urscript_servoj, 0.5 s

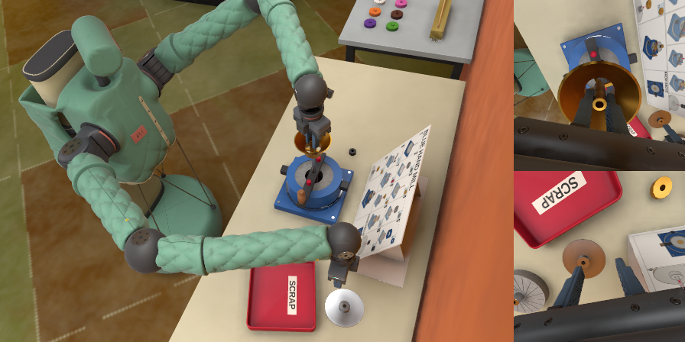R joints 104 31 -102 59 102 -92 22, 1014 -307 118, 0 -1 -100, -8 100 -1, 50. L joints 125 20 -109 82 122 -89 116, 827 1 280, 0 0 -100, 87 -49 0, 19. Torso joints 445. Base. Camera 1124 -788 1288, -33 50 -80, 91 40 -12
servoj([1.8229, 0.5466, -1.7817, 1.0226, 1.7823, -1.6075, 0.3793]) # right
rq_move(140) # right
servoj([2.1789, 0.3516, -1.9104, 1.4227, 2.1319, -1.5573, 2.0296]) # left
rq_move(210) # left
set_torso([0.445])
set_base([0.000, 0.000, 0.0000])

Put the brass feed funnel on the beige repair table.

servoj([1.9086, 0.5534, -1.7815, 1.2278, 1.8389, -1.6327, 0.9661]) # right
rq_move(177) # right
servoj([2.2092, 0.4609, -1.9236, 1.5472, 2.1221, -1.5451, 2.0387]) # left
rq_move(252) # left
set_base([0.000, 0.000, 0.0002])
